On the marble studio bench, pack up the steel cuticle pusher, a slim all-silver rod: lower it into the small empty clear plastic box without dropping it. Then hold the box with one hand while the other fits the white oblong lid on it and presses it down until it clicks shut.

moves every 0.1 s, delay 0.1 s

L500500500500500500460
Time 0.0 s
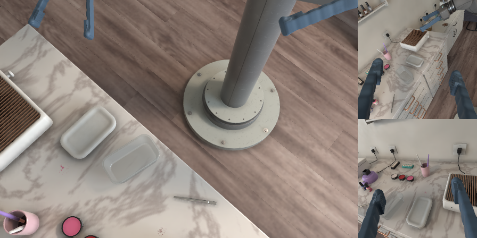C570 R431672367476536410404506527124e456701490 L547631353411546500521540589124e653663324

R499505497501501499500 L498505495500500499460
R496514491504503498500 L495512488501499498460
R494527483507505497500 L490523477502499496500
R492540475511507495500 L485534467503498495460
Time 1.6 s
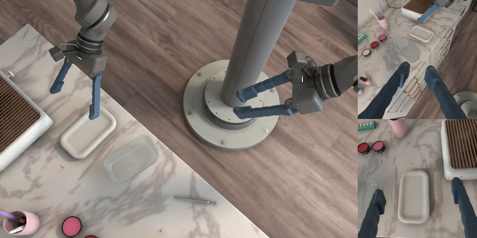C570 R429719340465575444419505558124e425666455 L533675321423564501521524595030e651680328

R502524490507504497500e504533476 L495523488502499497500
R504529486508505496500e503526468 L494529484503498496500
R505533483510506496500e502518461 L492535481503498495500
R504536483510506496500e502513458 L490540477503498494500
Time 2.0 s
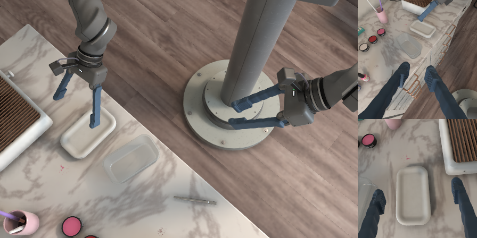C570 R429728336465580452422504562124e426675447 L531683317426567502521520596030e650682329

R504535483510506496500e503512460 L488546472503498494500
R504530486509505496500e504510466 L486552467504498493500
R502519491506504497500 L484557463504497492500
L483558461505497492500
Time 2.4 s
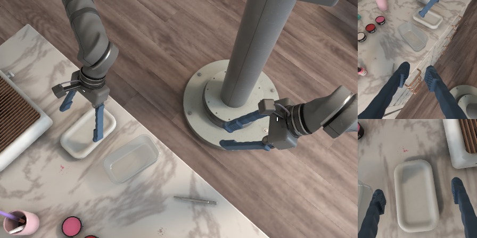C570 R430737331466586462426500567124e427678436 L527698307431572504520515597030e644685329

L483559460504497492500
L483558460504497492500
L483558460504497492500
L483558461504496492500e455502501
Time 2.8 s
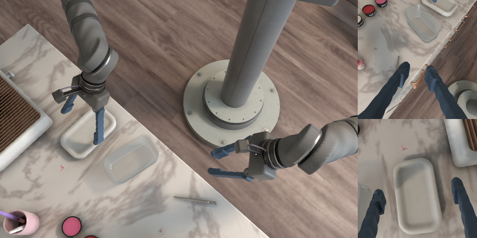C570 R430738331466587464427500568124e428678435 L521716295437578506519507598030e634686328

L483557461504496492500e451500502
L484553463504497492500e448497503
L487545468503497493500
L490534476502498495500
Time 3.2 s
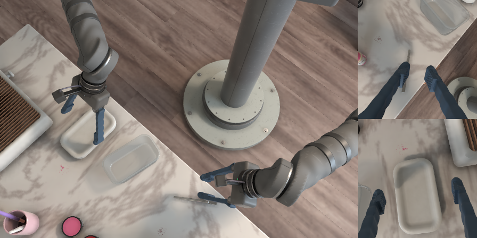C570 R430738331466587464427500568124e428678435 L516733283444582509517501599030e618685329

L494521486
hold
L499503497499499499500
hold
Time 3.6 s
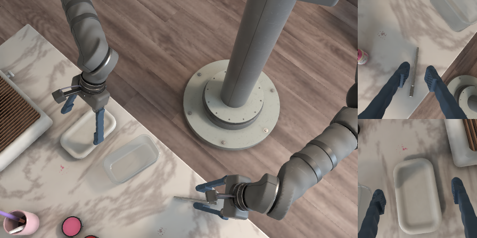C570 R430738331466587463426500568124e428678435 L515739280446584509515500599030e612684330

hold
hold
R500509498 L499508499
R500518496e502504496 L498516499
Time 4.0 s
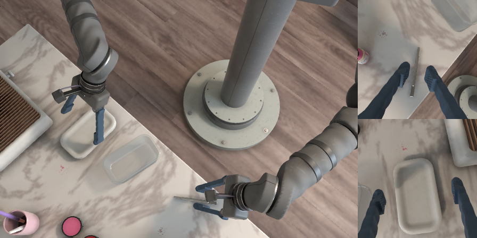C570 R430739331466587463426500568124e428678435 L515739279446584508515500599030e612684330

R499530493e503506493 L496526499
R498535492e503506491 L496531499
R497533493500499500500e503507492 L497531499
R497527495e503506495 L498528499500499500500
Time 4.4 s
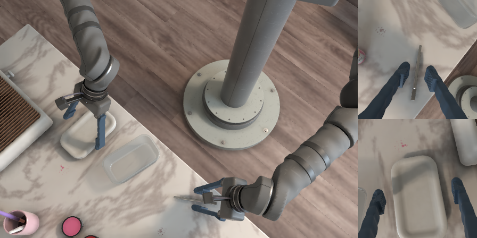C570 R430748329466587464426500568124e429680432 L513747279446584508515500599030e608686332

R498516497e502504497 L498522500
Re501502499 L499515500
R500503499 L500509500
hold
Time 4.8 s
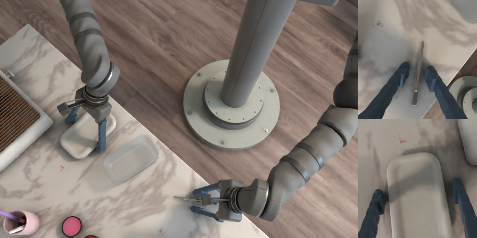C570 R429752328467587463426500567124e429681431 L513752279446584508514500599030e606688333

hold
hold
R500500500500500500469 L500507500500500500490
L500507500500500500490
L500507500500500500490
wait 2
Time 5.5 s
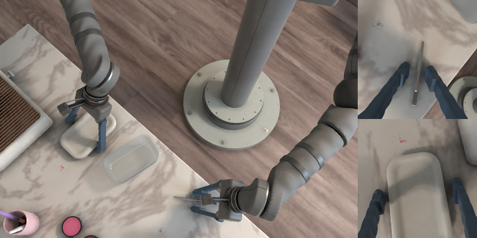C570 R429752328467587463426500567119e429682431 L513752279446584508514500599030e607688333

hold
hold
L500507501501500499490
L500506502500500499490
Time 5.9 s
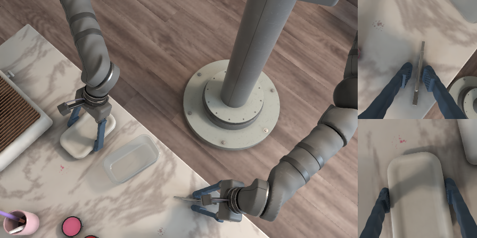C570 R429752328467587463426500567101e429681432 L513752279446584507514501599018e606688333

R499501499500500500490 L500506502500500499491
L500506503501500500494
hold
R500501500 L500505502501500500500
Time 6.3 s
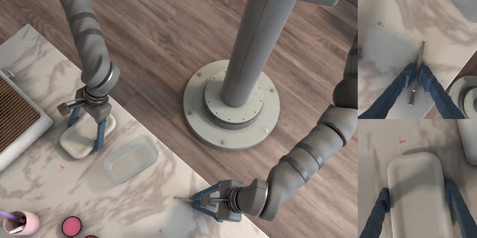C570 R429752328466587463426500567100e429682431 L513752279446584507514501599007e606688333

hold
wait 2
R500489500 L500493502
R499476500 L500479502
R497460501500503500500 L499459502
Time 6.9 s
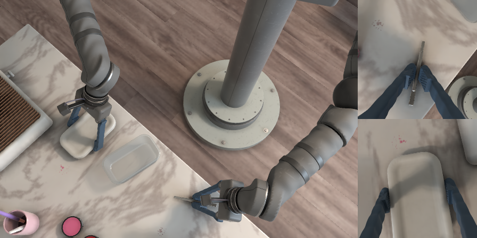C570 R429750328466587463426500567100e429680432 L513751279446584508514500599007e607688333

R495452503500506500500 L497444502500499500500
R492454505500511500500 L489445506500495500500
R489460507500516500500e496482494 L478454514500490500500
R488470508500517500500e496482492 L464471522500484500500
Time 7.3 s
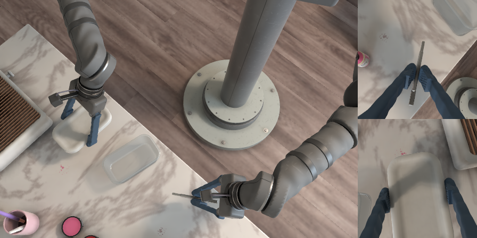C570 R427736329463587466432500574100e427675431 L510735281446584505510500599007e611682330

R489479507500516500500e497483491 L453486529500479500500e483510509
R493488505500511500500e498488494 L445496533500476500500e472514514
L442500535500474500500e465512517
L441501536500473501500e461501515
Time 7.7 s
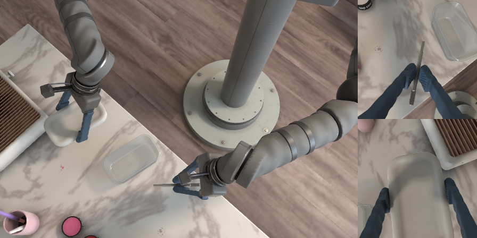C570 R424731331459587472443500582100e426671429 L495732290447584493487500599007e604685333

L440501537500473501500e458489513
L441502537500473501500e453478513
L443502536500474501500e447471517
L450502531500477500500e449472519
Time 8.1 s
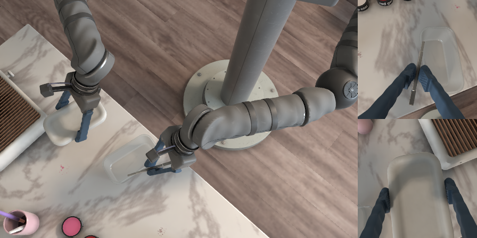C570 R424731331459587472444500583100e426671429 L477732302450584478459500591007e590680337

L460501525500481500500e455476521
L474500515499487500500e469484516
Le484491509
L495500503
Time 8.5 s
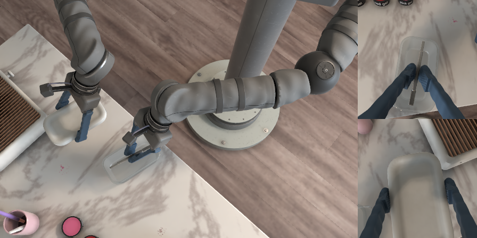C570 R424731331459587472444500583100e426671429 L466733308455584470445500583007e578674343

hold
hold
hold
L502509499e502501499
L503518499e502503499
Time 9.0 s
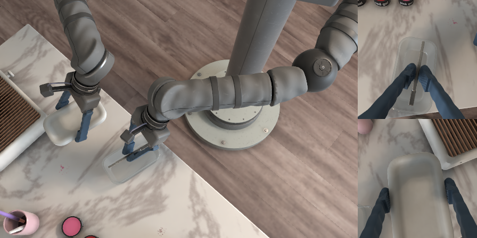C570 R424731331459587472444500583100e426671429 L466733308455584469444501583007e577674343

L504531498e502510502
L504538499
L503540499
L502537500
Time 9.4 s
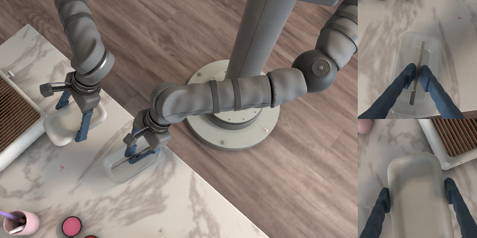C570 R424731331459587472444500583100e426671429 L467742308455584469444501583007e578678344

L501528500500499501500
L500519501
L500511500
L500505500500500500500
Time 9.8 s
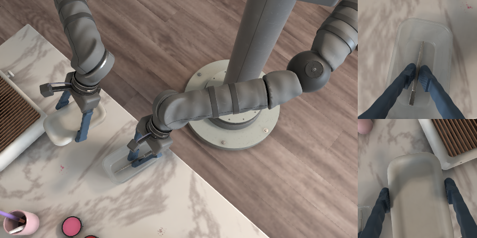C570 R424731331459587472444500583100e426671429 L468751308455584469443500582007e577682347

hold
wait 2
L500500500500500500508
hold
hold
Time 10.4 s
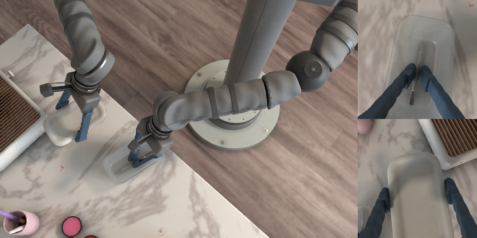C570 R424731331459587472444500583100e426671429 L467751308455584469443500582007e577682347

L500501500
hold
hold
L502491501499501501500
L504479502499503504500
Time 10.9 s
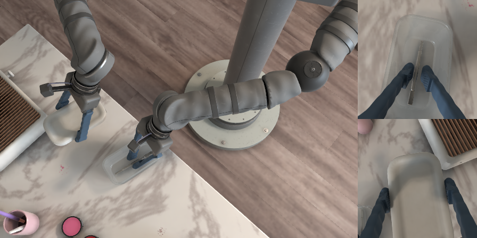C570 R424731331459587472444500583100e426671429 L468751308455584469444500583015e577682346

L507463504497505507500
L510454506496507510500
L515457508495509512500
L521465509494510515540
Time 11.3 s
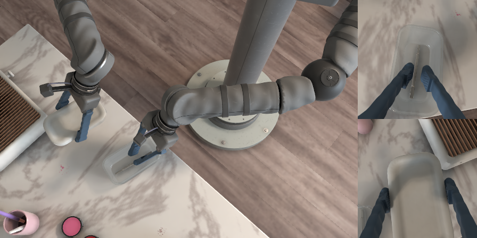C570 R424731331459587472444500583100e426671429 L470739309446578469449499586015e588680338

L526479509493511517540
L530490510493512518540
L532498510492513519540
L532504510492514519540
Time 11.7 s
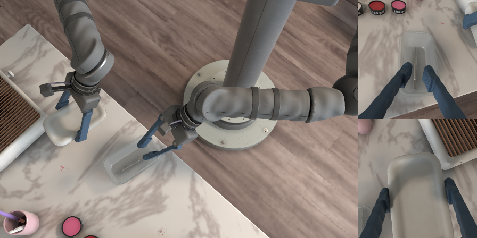C570 R424731331459587472444500583100e426671429 L479734312429564471460497592046e608687332

L529511509492514519540
L524516508492513519540
L518520507493511516540
L513518505494509514540e528534520
